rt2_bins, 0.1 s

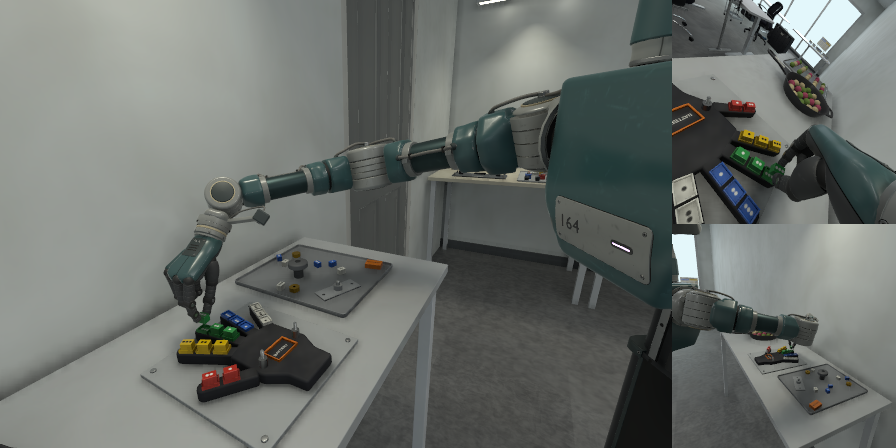R 651 -166 70, 3 7 -100, 37 93 7, 2, tips 15 35 125, 16 59 126, 7 45 63, -10 42 56, -22 42 51. Base. Camera 385 355 407, 2 -95 -31, -100 -1 -3

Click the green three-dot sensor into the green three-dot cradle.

0 128 128 123 128 128 126 255 128 128 128 128 128 128 128 128 128 128 128 128 128 128 128 128 128 128
